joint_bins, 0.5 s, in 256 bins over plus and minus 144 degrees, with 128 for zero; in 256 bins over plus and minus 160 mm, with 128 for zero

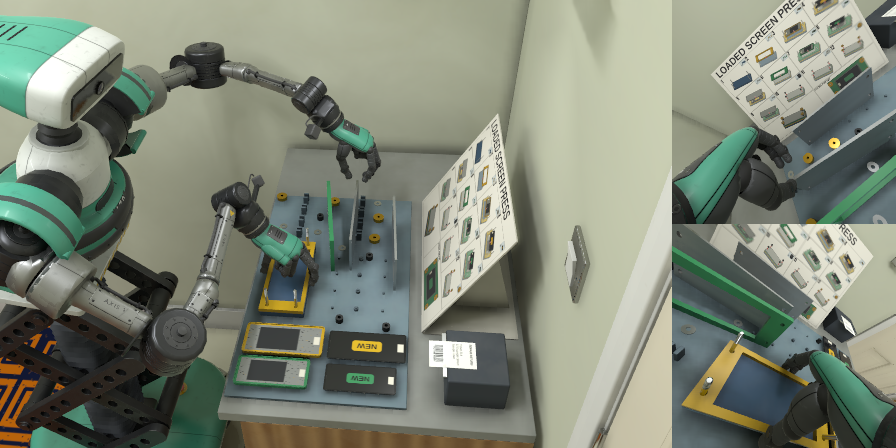R joints 66 14 -79 109 22 -104 88, 450 56 37, -2 -1 -100, 99 -15 -2, 93, tips 15 -8 124, 24 99 126, 6 102 125, -10 43 56, -22 42 50. L joints 78 67 -66 107 60 -68 42, 580 288 136, -1 0 -100, -100 0 1, 22, tips 15 -29 124, 23 -66 125, 6 -66 125, -10 -41 66, -21 -40 59. Torso joints 221. Base. Camera 680 -966 1080, -9 75 -66, 99 10 -2

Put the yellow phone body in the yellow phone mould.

129 137 132 137 132 127 126 254 128 126 127 128 132 127 128 130 128 128 126 132 128 127 132 128 128 128 128 128 128 128 60 128 128 128 128 128 128 128 128 128 128 128 128 128 128 128 128 128 128 128
